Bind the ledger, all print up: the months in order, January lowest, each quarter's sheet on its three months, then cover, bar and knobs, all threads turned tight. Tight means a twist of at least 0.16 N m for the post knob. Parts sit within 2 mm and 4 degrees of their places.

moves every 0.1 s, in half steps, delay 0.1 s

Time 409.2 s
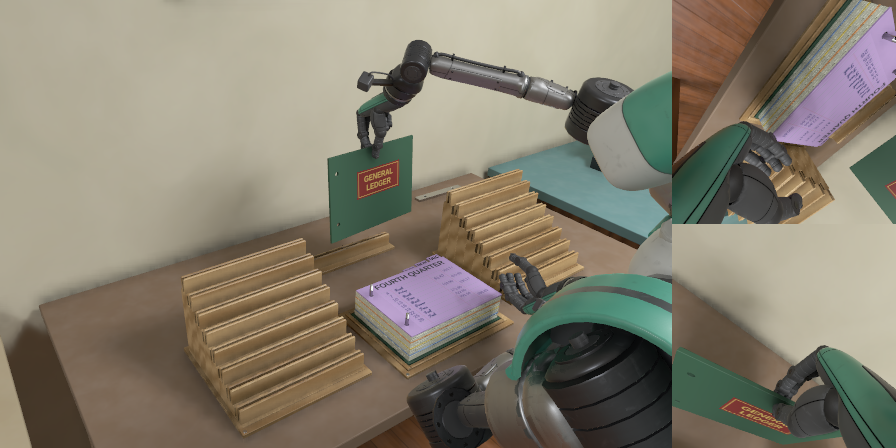C529 R523608528503600494444507582000t513539624i522552625m508554625r490543556l478542551e615575489 L587648479466480592511402483034t515478625i521430625m504429625r488428621l472426609e542646387

R551436421478500483500 L468478491531498522500e485518469
R552448415474500481500 L471486491531498522500e485518469
R550460411472498480500 L471490491530498524500e481508476
R548474410469498478500 L473494492528498523500
R544486413469500478500t504531485i498486494m497483490 L472494493529498521500
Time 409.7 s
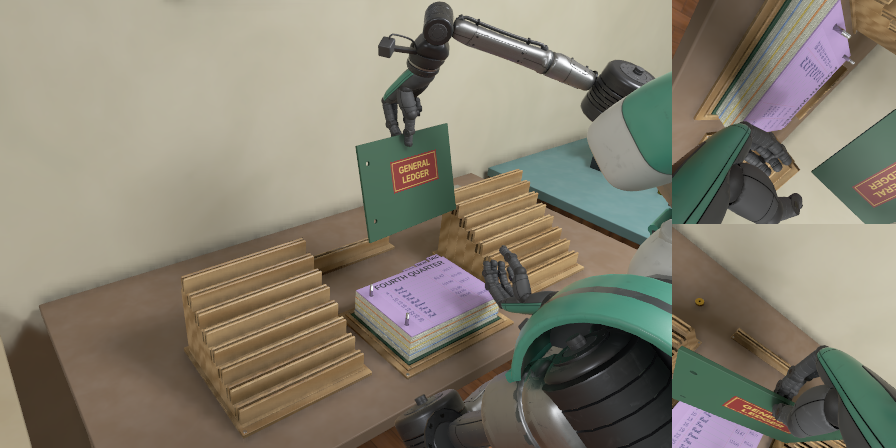C529 R536594506517595474446531578000t513539624i522552625m508554625r490543556l478542551e621568488 L579642477471450581530415458034t515478625i521429625m504429625r488428621l472426609e537649380

R537496427472500480500 L472494493529498521500
R527502444479500484500 L470492492531498522500
R515504469487500490500 L473492492529498521500
Ri498487495m498484491 L472492493528498520500
R501500498497500498500 L478494494522498517500
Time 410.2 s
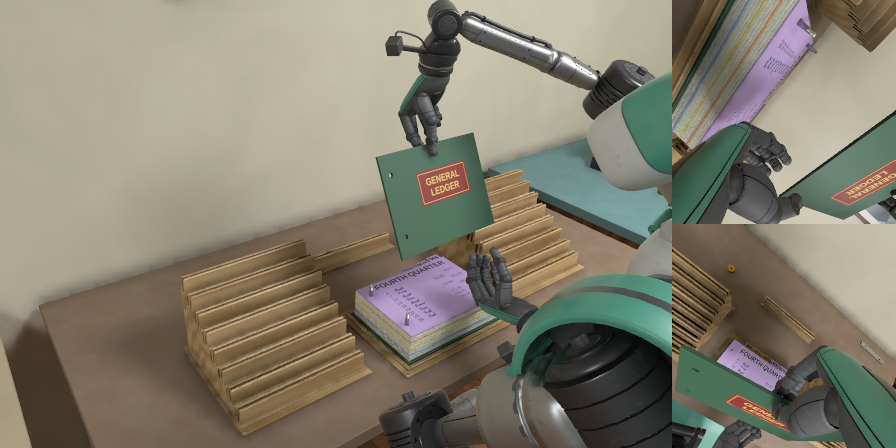C529 R544594492528586458451550571000t514539624i523552625m507554625r490543556l478542551e622568488 L572639474482426564545436439034t515478625i521429625m504429625r488428621l472426609e531647379

L484496496518500513500
Rt504532484i496490495 L490498497509500508500
hold
hold
Ri497488495
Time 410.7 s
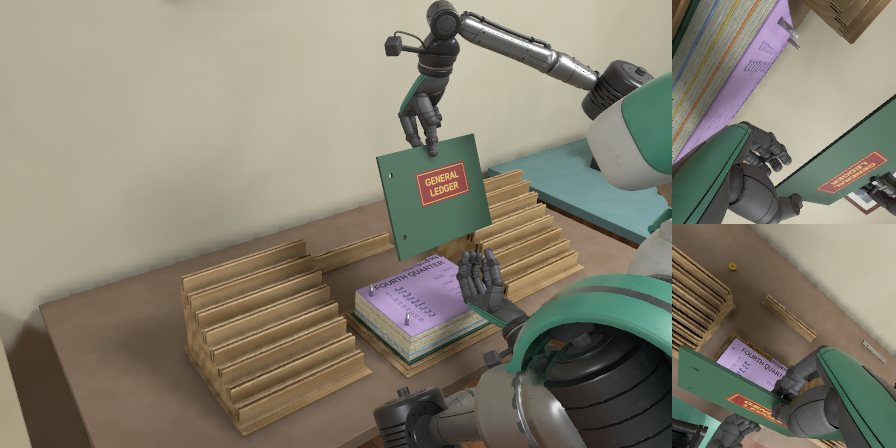C529 R544594491529586458451551571000t514539624i524552625m507554625r490543556l478542551e622568488 L569638473488418556551446432034t515478625i521429625m504429625r488428621l472426609e529646379

R500498500 L498496503502498501500t500496500i500503500m500502500r500503500l500502500
L490478531507494508500t500494500i500505500m500504500r500505500l500505500
L480458560510490515500t500494500i500505500m500504500
L479434573510492515500t500494500i500505500m500504500r500505500l500505500e521484537
Rt505532485 L482424568508494511500t500495500i500505500m500504500r500505500l500505500e524496523
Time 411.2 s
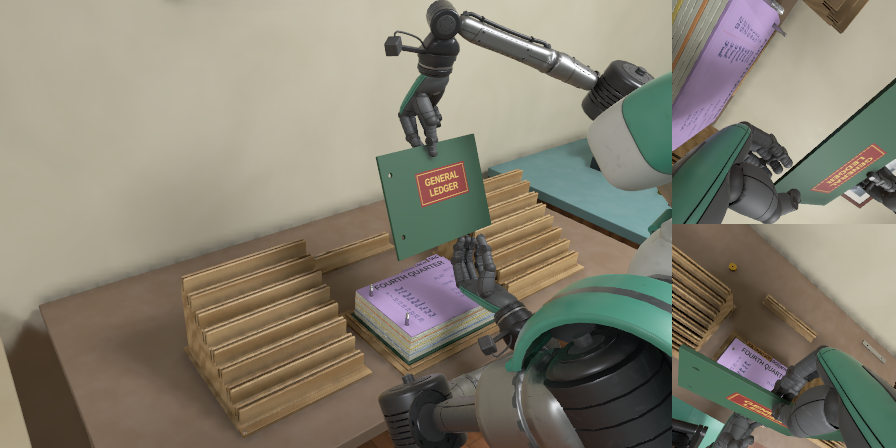C529 R544594491529586458451551571000t514539624i524552625m507554625r490543556l478542551e622568488 L567632481491415551557454432024t515472625i521434625m504433625r488433621l472431609e531644383

L489424553t500495500i500499500m500504500r500505500l500505500e517494519
L493438537t500495500m500504500r500505500l500506500e506488517
L497462521t500495500m500505500r500505500l500506500
L499484506t500494500m500505500r500505500l500506500
L500496500t500494500m500505500r500505500l500506500
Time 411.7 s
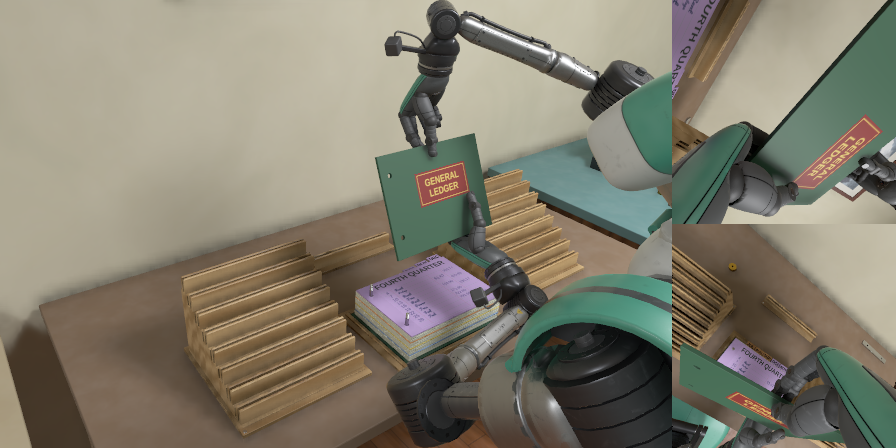C529 R544594492529586458451551571000t515539624i524553626m507554625r490543556l478542551e622568488 L565618492493413549560457432013t515464625i521433625m504439625r488441622l472440609e535642388

Lt500494500m500505500r500505500l500506500
Rt506532484 Lt500495499m500505500r500505500
Lt500498499m500502500r500500499
Lt501486495i500506499m500502499r500498499l500496500
Lt503474489i499512497m500505497
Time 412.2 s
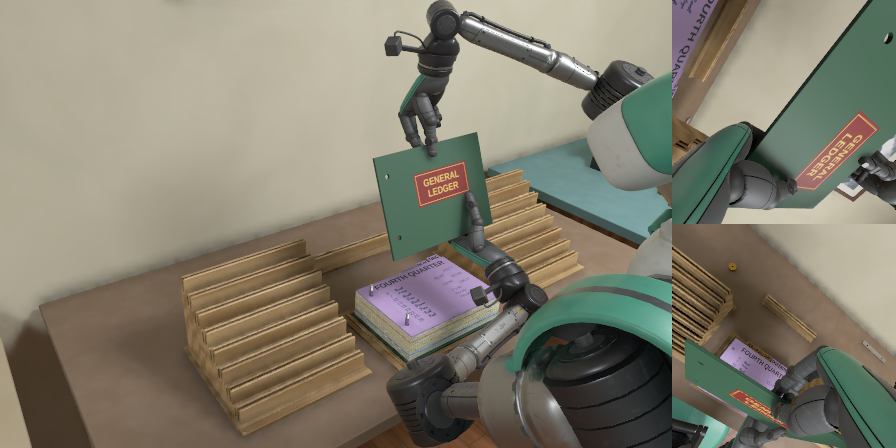C529 R544594492529586458451551571000t515539625i524553626m507553625r490543556l478542551e622568488 L565618492493413549560457432007t515461625i521433625m504444626r488445622l472446610e534641388

Lt504467483i499516494m500508495r500503499
Lt504472485i500511496m500511494r501506498
Rt503525489i497489496m498488494 Li500511496m501513494
Rt501509497i499496499m499496498 Lt503473486m501513494r501506497l500501500
Rt500499500i500501500m500501500
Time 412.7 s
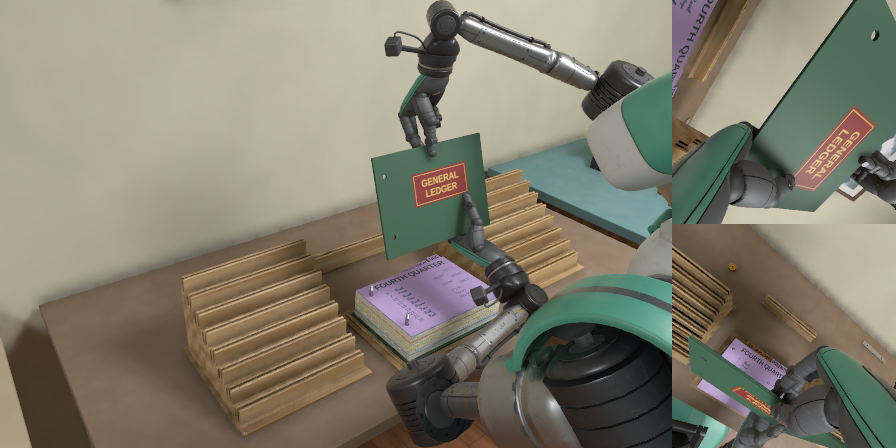C529 R544594492529586458451551571000t516539625i524554626m506553625r490543556l478542551e622568488 L565618492493413549560457433000t516455623i521440624m504442626r488444621l472442610e534641388

Rt500499500m501502500 Lr500505498
Rt500499500i500502500m501502500
Rt500498499i500501499m500502499
R501500498t500495500i500505499m500505500r500499502l500499501
Rt499497500i500505499m500505500r500497503l500500503
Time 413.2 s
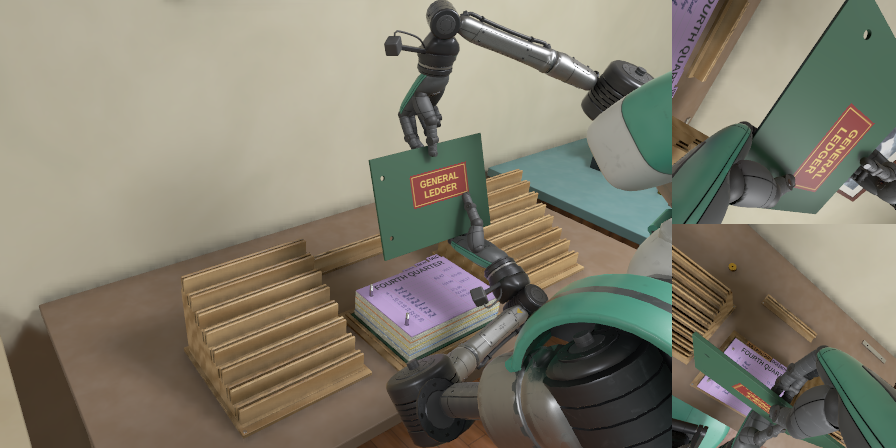C529 R544594492529586457451551571007t516536624i525558626m507557625r490543556l478542551e622568488 L565618491493413549560457432000t516455623i521440624m504443625r487444621l472443610e534642388

Ri499504499r500498506l500499504
Rm499501500r500499504l501497504
Ri499499499r500500503l501498505
Ri499498499r500500502
R500496500i499497499r500500502 Lt501473487i500512496
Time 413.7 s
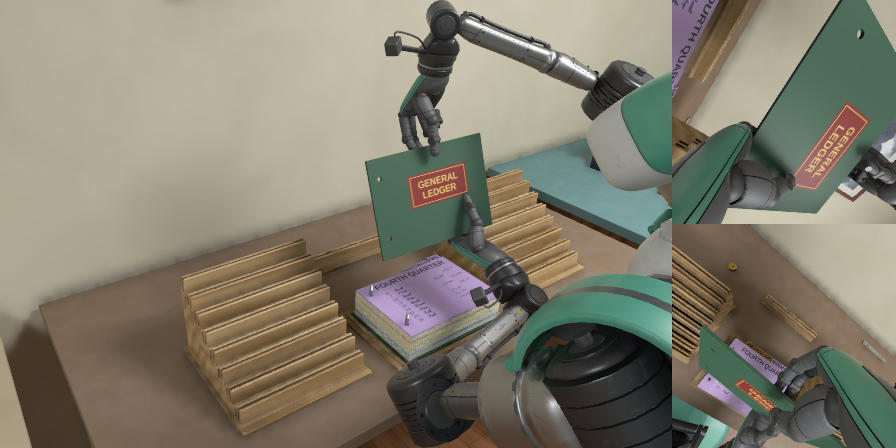C529 R544594492529586457451551571014t515533625i524563625m506562625r490540562l478539557e622568488 L565618491493413549560457432000t516455623i521440624m504443625r487445621l472443610e534642388

R496486507i499497500r500500502l500500502
R492470514i500497500r500500502 L501502498
R489448528501498503500i500496500m500499500r500500502 L504522489497500498500
R496436539504496505500r500500502e481466480 L507542479490500494500t501474486i499513495m501513493
R533460544512490511500i500499500l501500500 L510544483482502487500
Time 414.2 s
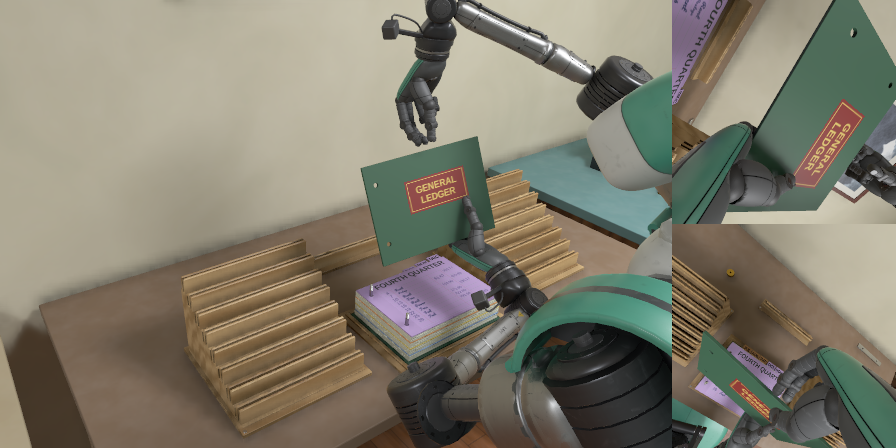C529 R542586496528586458450551570012t515533625i523560625m506561625r490540565l478539560e619566487 L565621490492414550559455433000t516454624i521438625m504443625r488447620l472443610e535642388

R575496542520484518500i500501500 L513530493476502482500t499475486i499515494r500500501
R602522543524480523500 L517522503472500480500
R607526542523480524500 L519520506471500479500
R604528540521480523500 L516520504471500479500t499475487r500499500
R600528538522480522500 L510520503471500479500
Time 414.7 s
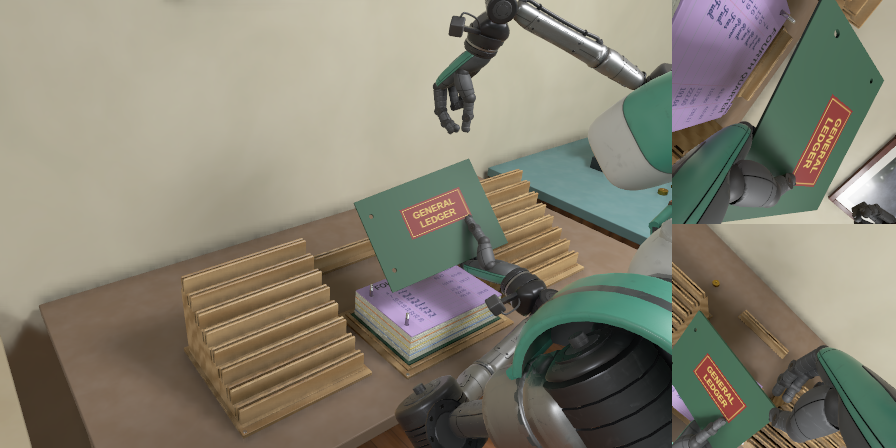C529 R560587507519595476435531569012t515533625i523560625m506561625r490540566l479539560e642570491 L567629490480428566551434444000t517454623i520438624m504444625r488447621l472443610e537647383

R599528537522480522500 L508520502471500479500e506498506
R595526535521480521500 L510520503471500479500t498475487e497486517
R581522532517484519500 L513518505471500479500r500501500e496480523
R562516524513488514500 L512518507472500477500e498480524
R534510512508494507500 L510518506472500477500t497476488e498480524
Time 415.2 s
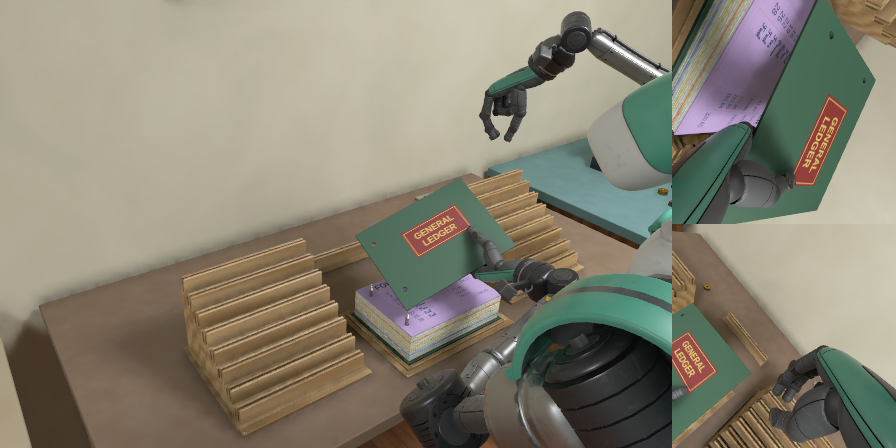C529 R585595517501600498420502560012t515533625i523560625m506561625r490540566l479539560e674584486 L570636492468456584534412467000t517454623i520438624m504445625r488447621l472443610e539646385

L509518505471500479500e498478524
L508518507471502479500r500499500e498476524
L508518507471502479500e498474524
L510518506471500479500e500472525
L510518506472500480500t495476488i501517494r500501500e501472523
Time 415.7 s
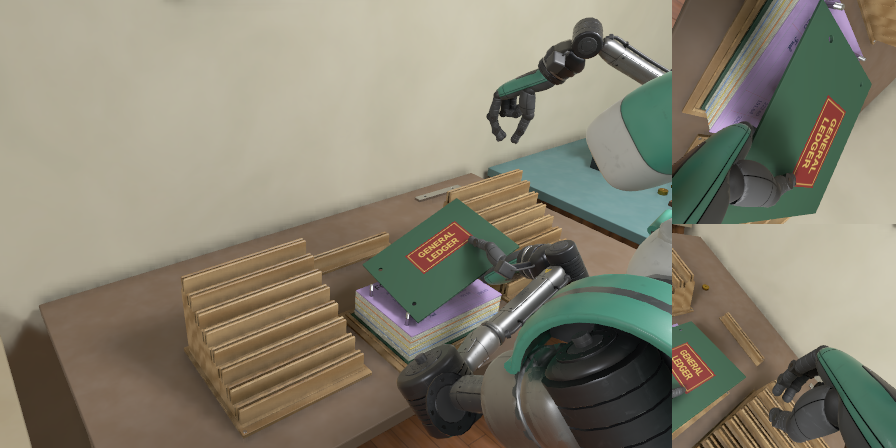C529 R587596519500600500419500558012t515533625i523560625m506561625r490540566l479539560e679586483 L573643493463486592515402491000t517455623i520437624m504445624r488447621l472443610e539641391

L506514506478500483500e500476521
L504510505482500487500e500482516
Lr500499500
L500500500497500498500
L500498500
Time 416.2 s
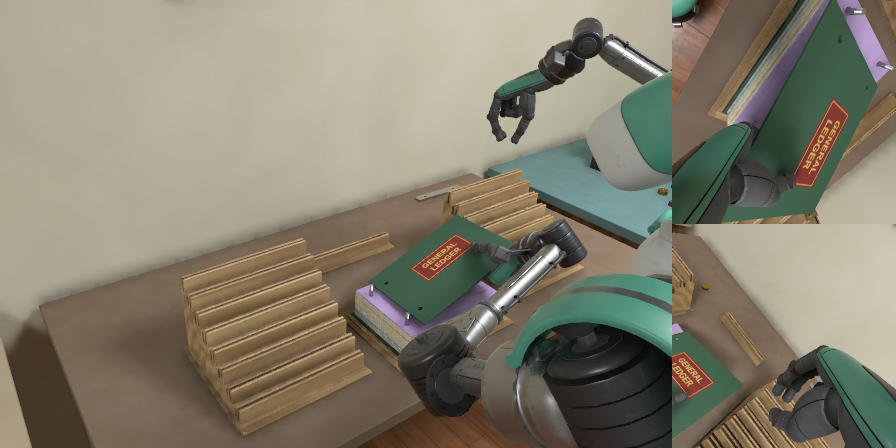C529 R587596519500600500419500558012t515533625i523560625m506561625r490540566l479539560e679586483 L574647495462505592504400507000t517455624i521438625m504445624r488447621l472443610e539636396

hold
Lt494476488i499516494r500501500
hold
L501498498500500504500e497490505
L501498498498498512500e496476516
L500500500496496519500r500499500
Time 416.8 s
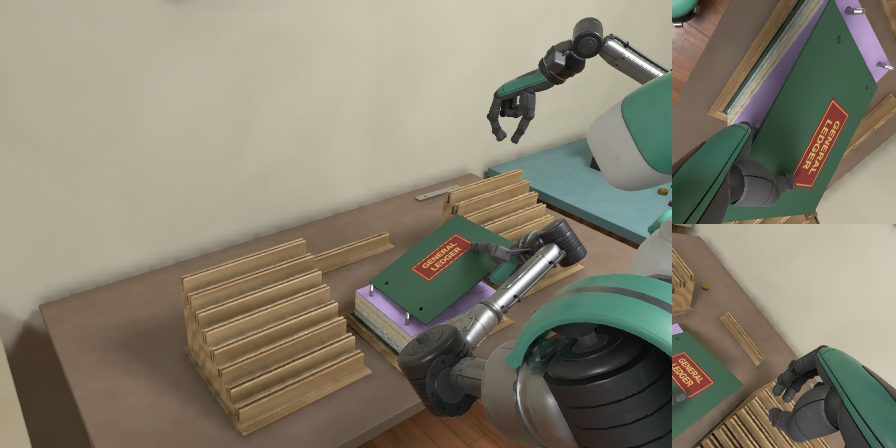C529 R587596519500600500419500558012t515533625i523560625m506561625r490540566l479539560e679586483 L574647495462505592504400507000t516455624i520438624m504445624r488447621l472443610e539635396

L498500499496494523500e507478520
L493500496497496521500
L484502488498496515500t493476487i501517493r500501500
L477506485498498508500
L474510481
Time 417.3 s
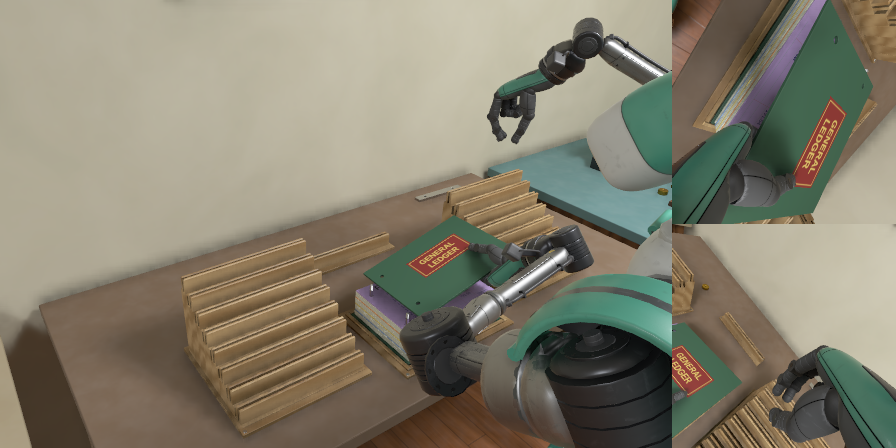C529 R588596519500600500419500558012t515533625i523560625m506561625r490540566l479539560e679586483 L573647494459501591519402509000t516455624i520438624m504445624r488447621l472443610e538631399

L481510485499500502500i499516494r500499500
L491506492
hold
hold
Lt493476488r500501500
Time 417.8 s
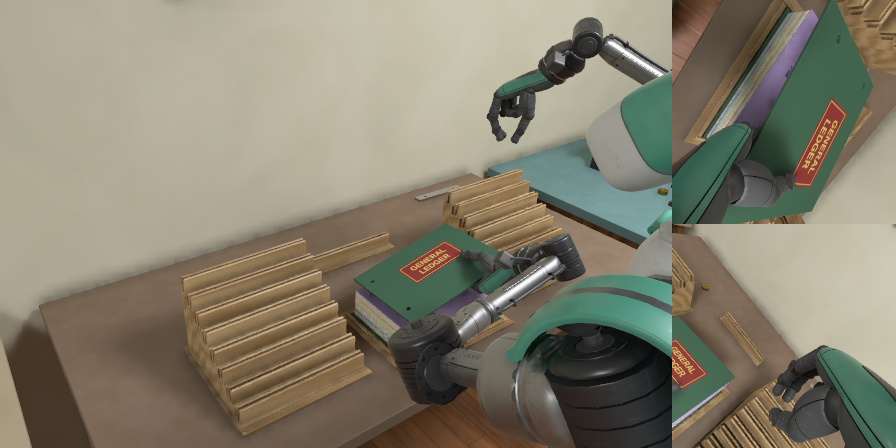C529 R587596519500600500419500558012t515533625i523560625m506561625r490540566l479539560e679586483 L568649491458500591521403510000t516455624i520438624m504445624r488447621l472443610e535632397

hold
hold
L500496500
Lt492476487i501517493r500499500
hold
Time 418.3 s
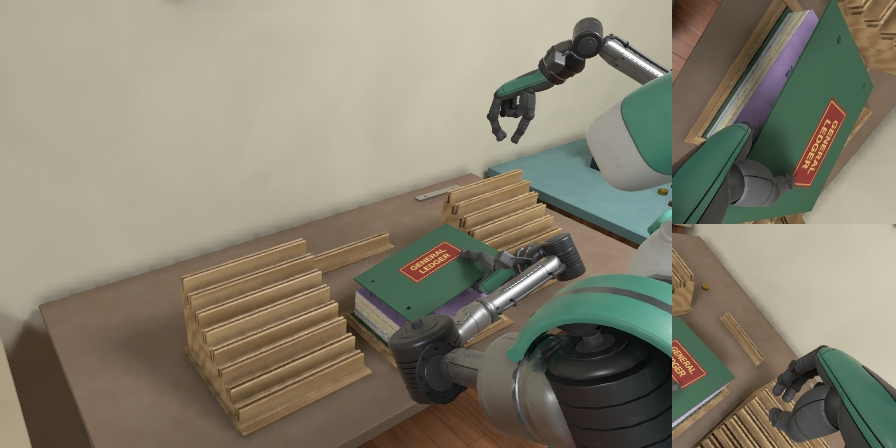C529 R587596519500600500419500558012t515533625i523560625m506561625r490540566l479539560e679586483 L568649491458500591521403510000t516455624i519438624m504445624r488447621l472443610e535632397

hold
L500502500503500504500
L500506500i500516494r500501500
L500508500503498506500
L500508500
